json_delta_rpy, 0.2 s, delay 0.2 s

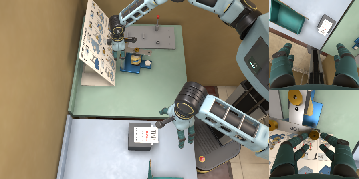R 510 -495 147, 0 0 -100, 35 94 0, 31, tips 18 -23 131, 19 24 131, -19 23 131, -19 -23 131. L 519 32 386, 0 0 -100, 0 -100 0, 112, tips 19 66 131, 19 -66 131, -19 -66 131, -19 66 131. Camera 774 197 1139, -22 -42 -88, -90 43 2

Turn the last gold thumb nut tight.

{"right": {"position": {"x": 0.1, "y": 1.6, "z": -0.1}, "rotation": {"roll": -0.1, "pitch": 0.0, "yaw": 5.5}, "grip": 0.06, "thumb": {"thumb_x": 0.0, "thumb_y": 2.6, "thumb_z": 0.0}, "index": {"index_x": 0.0, "index_y": -3.6, "index_z": 0.0}, "middle": {"middle_x": 0.0, "middle_y": -3.7, "middle_z": 0.0}, "ring": {"ring_x": 0.0, "ring_y": 3.7, "ring_z": 0.0}}}
